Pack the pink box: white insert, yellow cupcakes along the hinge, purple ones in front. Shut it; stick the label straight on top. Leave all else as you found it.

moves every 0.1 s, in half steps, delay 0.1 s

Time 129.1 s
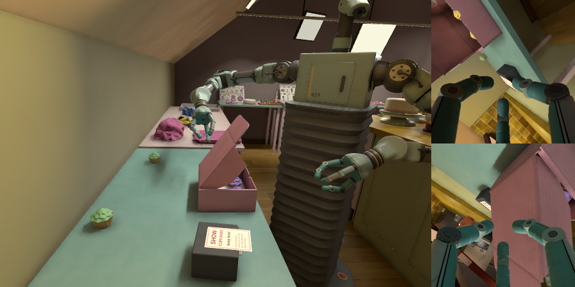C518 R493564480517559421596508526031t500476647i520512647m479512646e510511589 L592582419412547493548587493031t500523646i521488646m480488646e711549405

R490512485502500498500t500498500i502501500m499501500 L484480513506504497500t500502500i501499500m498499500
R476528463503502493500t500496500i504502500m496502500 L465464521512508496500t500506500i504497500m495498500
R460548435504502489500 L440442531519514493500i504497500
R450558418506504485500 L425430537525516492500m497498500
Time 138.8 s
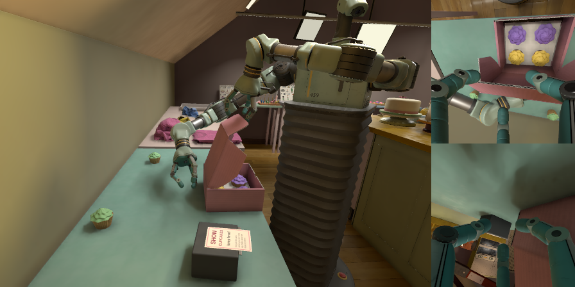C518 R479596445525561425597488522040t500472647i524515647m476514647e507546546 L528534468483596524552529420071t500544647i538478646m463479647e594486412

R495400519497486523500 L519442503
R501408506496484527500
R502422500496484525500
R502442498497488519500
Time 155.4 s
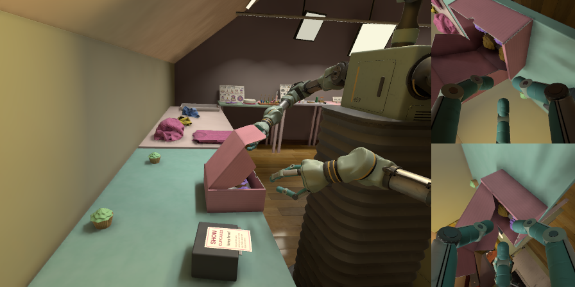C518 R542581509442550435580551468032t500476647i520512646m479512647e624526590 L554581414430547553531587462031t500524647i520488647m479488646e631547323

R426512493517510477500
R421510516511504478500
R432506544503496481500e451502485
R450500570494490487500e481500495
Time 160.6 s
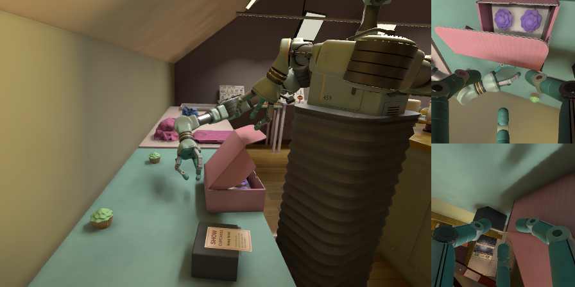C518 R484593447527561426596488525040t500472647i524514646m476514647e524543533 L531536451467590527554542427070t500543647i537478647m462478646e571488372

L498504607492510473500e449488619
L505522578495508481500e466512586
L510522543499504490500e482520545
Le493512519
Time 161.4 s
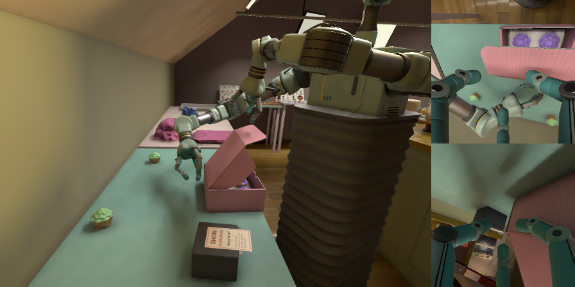C518 R484593446527562426596488525040t500472647i524514646m476514647e524543533 L531539471485596524555529422070t500543647i537478647m462478646e563487390

hold
hold
hold
L505496495
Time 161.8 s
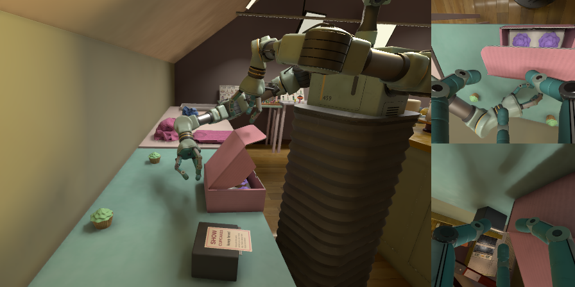C518 R484593447527561426596488525040t500472647i524514646m476514647e524543533 L531539471485596524555528422070t500543647i537478647m462478646e563487391

hold
hold
hold
R511514492 L510514497
R516530486500498500500 L515530494500500502500
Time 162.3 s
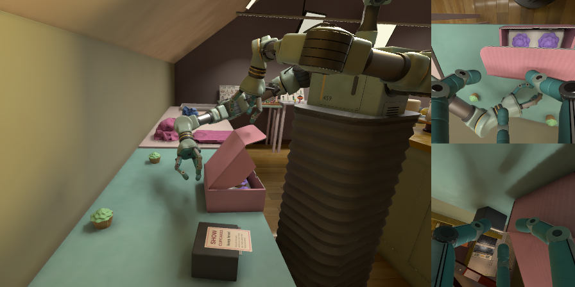C518 R484593447527561426596488525040t500472647i524514646m476514647e524543533 L531538470485596524555529422070t500543647i537478647m462478646e563487390

R523544478 L523544489
R521542477 L525546488501500504500
R524532482 L531548493501500504500
R525520488 L536550499501500504500
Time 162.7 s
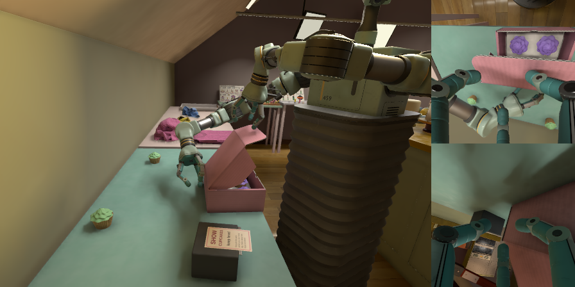C518 R487600444528561426596488526040t500472647i524514646m476514647e525546530 L534545469484596524555529422070t500543647i537478647m462478646e564491388

R520510497 L541550504501500504500
L543552506499500504500e501544496
L541552504499500504500e501546496
L539554502499500504500t500501500e502552500
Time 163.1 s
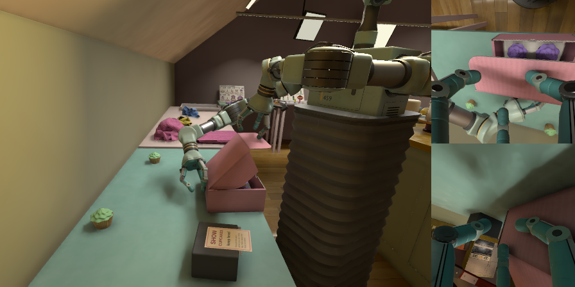C518 R490603442528561426596488526040t500472647i524513646m476514647e526548530 L541556469481595524554531422070t500543647i537478647m462478646e564499386

L533558501501500506500e504554499
L527558502501500506500
L508552501499500508500
R504496499 L492544497499500508500
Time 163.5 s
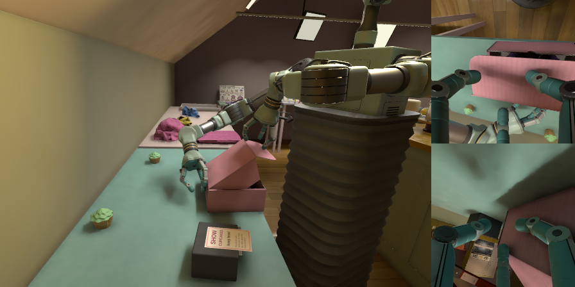C518 R490603442528561426596488526040t500472647i524513646m476514647e526548530 L546566470478595524553532422071t500543647i537478647m462478646e565508386

L471528494497500510500
L463518493500500512500
L463520495499500510500
Ri499502501 L473530496499500508500
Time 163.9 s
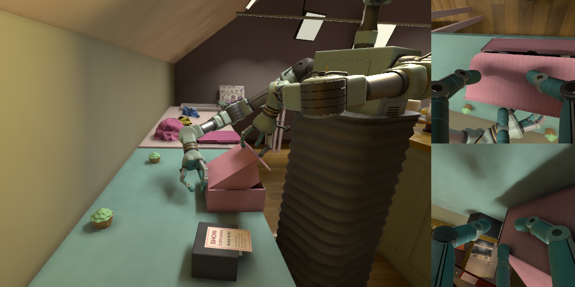C518 R490603442528561426596488526039t500472647i525512646m476514647e526548530 L541572469472593523551535422072t500545647i537478647m462478646e565513386

Ri499503501 L486538498499500508500
L496538499499500510500t500498500
Ri500504500 L502528500
hold
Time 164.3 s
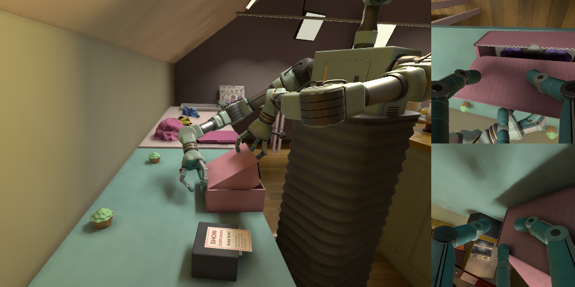C518 R490603442528561426596488526039t500472647i524512647m476514647e526548530 L538578469468592522550536421072t500545647i537478647m462478646e566519387

Ri500505500 Lt500497500
hold
hold
Ri500505500 L504512497499502510500
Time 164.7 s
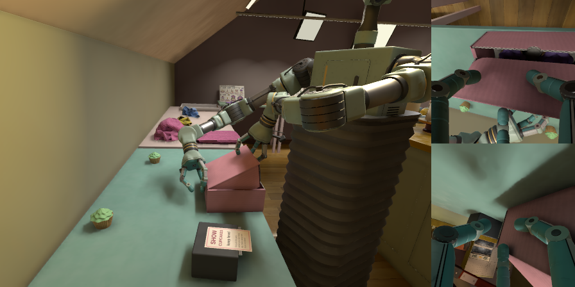C518 R490603442528561426596488526039t500472647i524512647m476514647e526548529 L538579469468592522550537422071t500544647i537478647m462478646e566519387

Ri500506500 L510524499499502518500
L514534498499502520500
L516532500500502512500
L514528500501502492500
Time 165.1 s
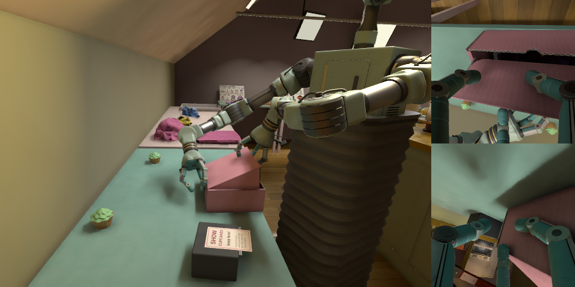C518 R490603442528561426596488526040t500472647i524513646m476514647e526548529 L539584469460589522546540421070t500543647i537478647m462478646e568525387

L512522500504502471500e504510499
Ri499506501 L506518499504500459500
L504518497505500453500
L500516498505500453500m502502501
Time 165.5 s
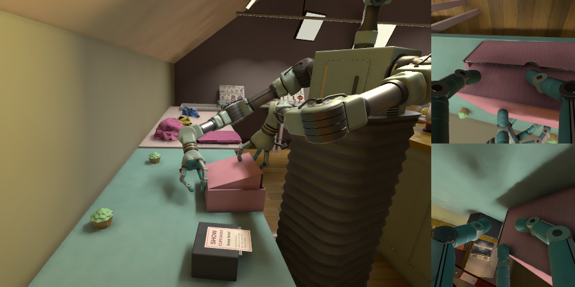C518 R490603442527561426596489526040t500472647i524514647m476514647e526548529 L541588469474594523552534421073t500544647i537478647m461476646e568525387

L500516498505500453500m501503501
L498518498506500457500t500498499
L498520500505500463500t500497499
Ri500503500 L500516500504500475500m499503501
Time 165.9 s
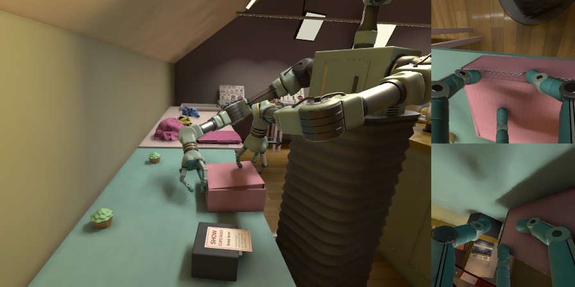C518 R490603442527561426596488526040t500472647i524515647m476514647e526548530 L541592469500596526559521422071t500544647i537478647m464477646e568526390

hold
Lt500501500m498501500
Ri500500499 Lm498501500
Lm497501500
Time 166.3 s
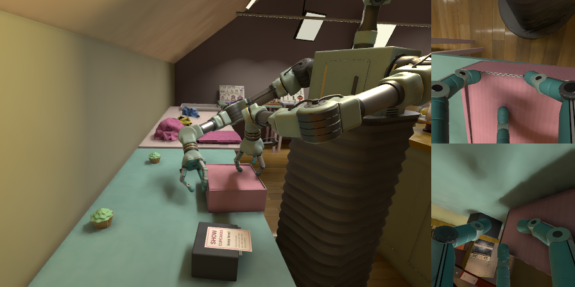C518 R490603442528561426596488526040t500472647i524517647m476514647e526549530 L541594469508596528561517422069t500543646i537478647m464479647e568527390

R500492502t500504500i497496500m504498500 L504492499t500496501i496502500m503503500
R487468510t500512500i491492500m511494500 L506464499t500489501i489506500m511506500
R477440524t500512500m511494500 L507430495t500488500
R491424552503502495500t500503500i495496500m504497500 L512410472504496501500t500488500i489506500m511505500
R520426580507504491500t500505498i493495497m507495497 L518416443507494505500t500496499i496503499m504502499
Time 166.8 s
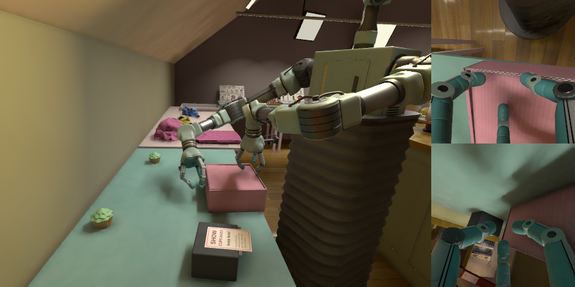C518 R487597445527561426596488526020t500483647i516510647m485509647e525544534 L542586469508596528561518423048t500532647i528484647m473484647e566520388

R549440602514506484500t500503500i497498500m503498500 L517450407513488508500t500491497i489507496m511507496
R568450607517508479500t500504499i496497498m505497498 L513480381518486512500t500498499i498502499m503502499
R576460608519510475500t500509496i489494494m512493493 L506506364520482513500t500493498i492504497m508505497e599546362
R574464604519510475500t500501500i499499500m502499500 L504514360522480515500t500502502i502498502m497498502e616556370
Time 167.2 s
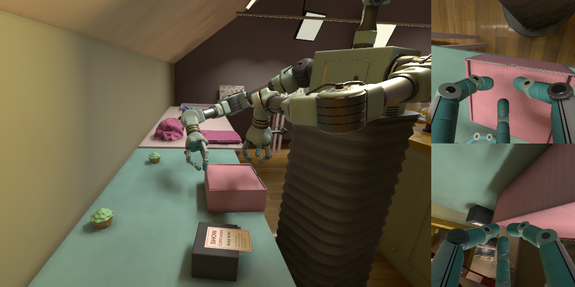C518 R495587463530565430595477520009t500487646i511506645m490506645e529537554 L543578452500593536565527429031t500524645i520489645m481489645e578520365

R564468594515508480500t500503499i496498498m505498498 L504518360524478515500t500499500i497501500m503501500e630558382
R553474575512506484500t500497501i503502502m497502502 L504518362525478517500t500503501i504498502m495497502
R533482546t500497502i504502503m495503503 L504518362527478516500t500502501
R517490520 L502518362527476518500
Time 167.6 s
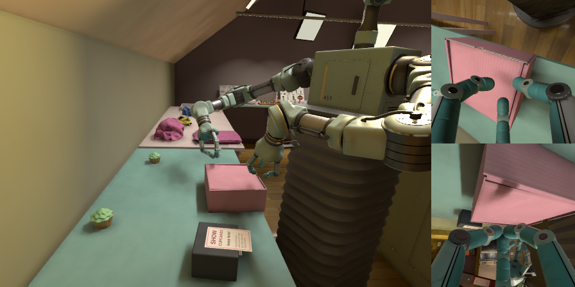C518 R506582479534567434593464512004t500489645i509505644m493504644e535530568 L543581428486586548570543443031t500525646i520488646m480488646e602529345

L502518362527474518500
L502518362527474520500
L504518362527476518500
L504518362525476519500
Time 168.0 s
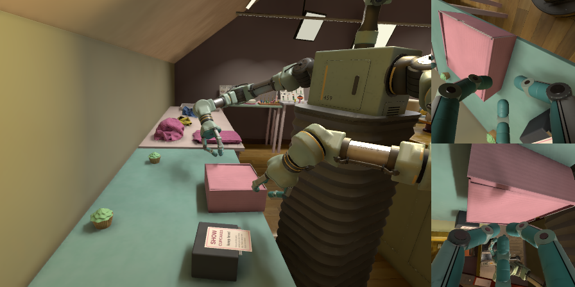C518 R507582480535567434592463512011t500486647i512506647m488507647e535530568 L543585403469575559572559463036t500526647i522487646m478487646e626534336

L502516364525478517500
L501518366523480517500
L495522367520482515500
L486528377518482515500
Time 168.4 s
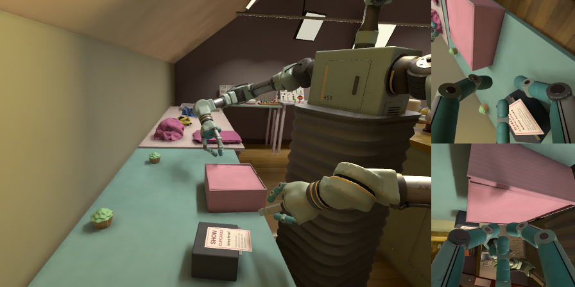C518 R507582480535567434592463512011t500486647i512506647m488507647e535530568 L542588379454561564569570483036t500526647i522487646m477487646e639538335

L469534416516486512500
L458536462511490508500
L465526495
L480510503
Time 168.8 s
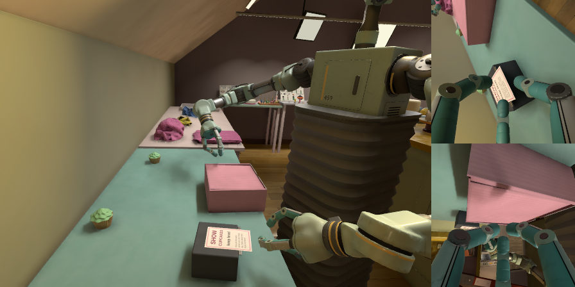C518 R507582480535567434592463512011t500486647i512506647m488507647e535530568 L538593365445552565565575494036t500526647i522487646m477487646e637543338

hold
R504498501 L502496502
hold
hold
